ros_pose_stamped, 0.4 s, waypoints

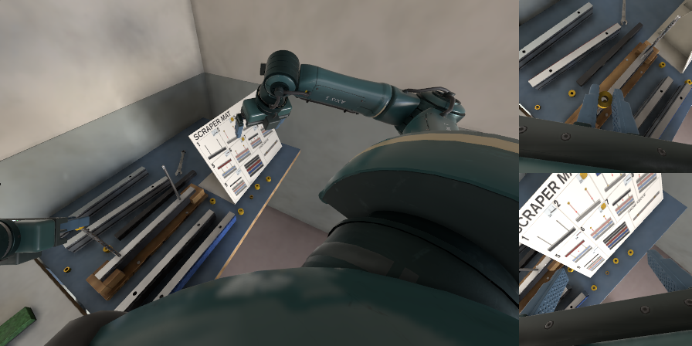R 449 -364 307, 50 -15 -85, -30 -96 0, 110. L 518 108 235, 51 -43 -74, -65 -76 0, 19. Base. Camera 90 -54 605, 53 -46 -71, -66 -75 0
right_pose: {position: {x: 0.4493, y: -0.3637, z: 0.3070}, orientation: {x: 0.951, y: -0.144, z: 0.271, w: 0.039}}
right_gripper: {position: 0.1100}
left_pose: {position: {x: 0.5182, y: 0.1081, z: 0.2346}, orientation: {x: 0.876, y: -0.320, z: 0.337, w: 0.124}}
left_gripper: {position: 0.0186}
base: {forward: 0.0000, left: 0.0000, turn_left: 0.000}

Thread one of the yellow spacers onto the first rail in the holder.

right_pose: {position: {x: 0.4493, y: -0.3636, z: 0.3072}, orientation: {x: 0.951, y: -0.144, z: 0.272, w: 0.039}}
left_pose: {position: {x: 0.5170, y: 0.1091, z: 0.2277}, orientation: {x: 0.877, y: -0.321, z: 0.337, w: 0.124}}
left_gripper: {position: 0.0137}
base: {forward: -0.0001, left: 0.0000, turn_left: 0.000}
